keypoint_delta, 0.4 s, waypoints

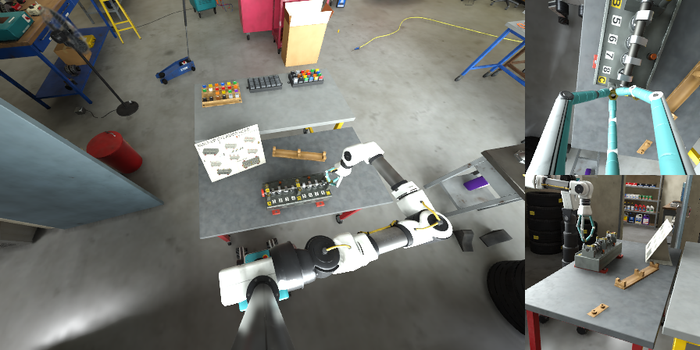R 403 938 438, 0 100 0, 12 0 99, 12, tips 0 -11 199, 11 7 199, -11 7 199. Base. Camera 1140, -1 89 46, 100 1 0

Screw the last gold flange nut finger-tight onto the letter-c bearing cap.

R500516498504501510495501488t500511496i483490493m518490492 B500500500
